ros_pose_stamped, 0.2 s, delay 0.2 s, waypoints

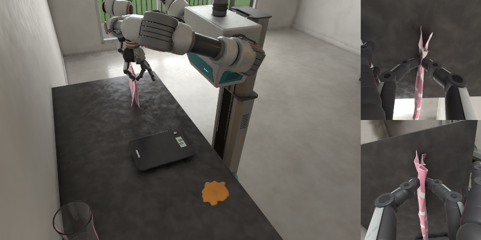R 389 -300 146, 0 0 -100, -99 12 0, 0, tips 0 -10 145, 23 83 143, 0 8 148, -23 78 145. L 419 -55 147, 0 0 -100, 99 -12 1, 0, tips 0 10 145, 23 -77 146, 0 -8 147, -23 -78 145. Base. Camera 661 973 699, -33 -72 -60, -92 40 3
right_pose: {position: {x: 0.3895, y: -0.3003, z: 0.1465}, orientation: {x: -0.663, y: 0.749, z: 0.000, w: 0.001}}
right_gripper: {position: 0.0000}
right_thumb: {thumb_x: 0.0000, thumb_y: -0.0096, thumb_z: 0.1455}
right_index: {index_x: 0.0230, index_y: 0.0831, index_z: 0.1433}
right_middle: {middle_x: 0.0000, middle_y: 0.0081, middle_z: 0.1476}
right_ring: {ring_x: -0.0230, ring_y: 0.0776, ring_z: 0.1449}
left_pose: {position: {x: 0.4191, y: -0.0555, z: 0.1468}, orientation: {x: 0.749, y: 0.663, z: 0.001, w: 0.003}}
left_gripper: {position: 0.0000}
left_thumb: {thumb_x: 0.0000, thumb_y: 0.0098, thumb_z: 0.1454}
left_index: {index_x: 0.0230, index_y: -0.0773, index_z: 0.1455}
left_middle: {middle_x: 0.0000, middle_y: -0.0079, middle_z: 0.1470}
left_ring: {ring_x: -0.0230, ring_y: -0.0782, ring_z: 0.1449}
base: {forward: 0.0000, left: 0.0000, turn_left: 0.000}

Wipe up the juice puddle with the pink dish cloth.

right_pose: {position: {x: 0.2816, y: -0.3003, z: 0.1704}, orientation: {x: -0.695, y: 0.718, z: 0.029, w: -0.029}}
right_gripper: {position: 0.0003}
right_thumb: {thumb_x: 0.0000, thumb_y: 0.0008, thumb_z: 0.1415}
right_index: {index_x: 0.0230, index_y: 0.0828, index_z: 0.1434}
right_middle: {middle_x: 0.0000, middle_y: -0.0083, middle_z: 0.1396}
right_ring: {ring_x: -0.0230, ring_y: 0.0775, ring_z: 0.1449}
left_pose: {position: {x: 0.2886, y: -0.0538, z: 0.1712}, orientation: {x: 0.718, y: 0.695, z: -0.024, w: -0.022}}
left_gripper: {position: 0.0009}
left_thumb: {thumb_x: 0.0000, thumb_y: -0.0003, thumb_z: 0.1412}
left_index: {index_x: 0.0230, index_y: -0.0772, index_z: 0.1456}
left_middle: {middle_x: 0.0000, middle_y: 0.0067, middle_z: 0.1409}
left_ring: {ring_x: -0.0230, ring_y: -0.0790, ring_z: 0.1449}
base: {forward: 0.0000, left: 0.0009, turn_left: 0.001}
